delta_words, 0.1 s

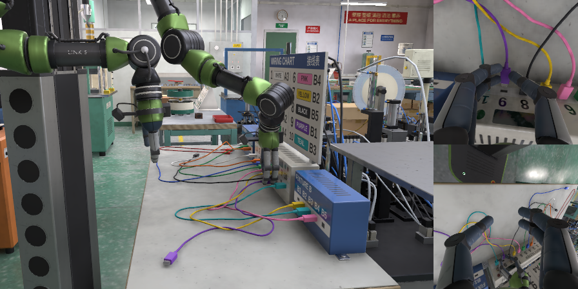R -158 211 897, -6 87 50, -25 -49 83, 42, tips 0 -30 145, 12 29 147, -12 29 146. L 147 322 1011, 1 100 -7, -11 7 99, 10, tips 0 13 144, 12 -14 146, -12 -14 146. Base. Camera 383, 0 22 98, 100 0 0

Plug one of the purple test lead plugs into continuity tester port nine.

R right 0 tipaway 0 open 1t500500500i500500500m500500500 L right 10 down 1 away 1 tipaway 0 close 10t500474486i500523489m500523489 B500500500
